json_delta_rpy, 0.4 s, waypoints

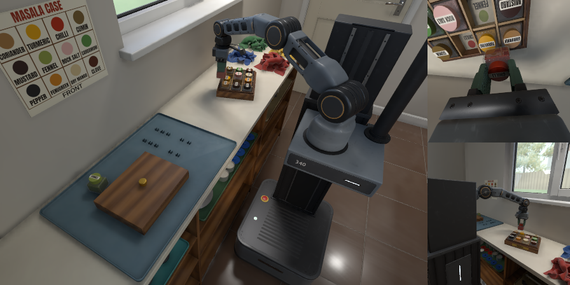R -197 -562 130, 1 0 -100, 95 32 1, 35. Base. Camera 839 -52 703, -64 -34 -69, -48 88 2

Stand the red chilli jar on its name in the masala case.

{"arm": {"position": {"x": 0.6, "y": 0.0, "z": 0.3}, "rotation": {"roll": 0.0, "pitch": 0.1, "yaw": 0.0}, "grip": 0.28}, "base": {"forward": -69.3, "left": 0.1, "turn_left": -0.1}}
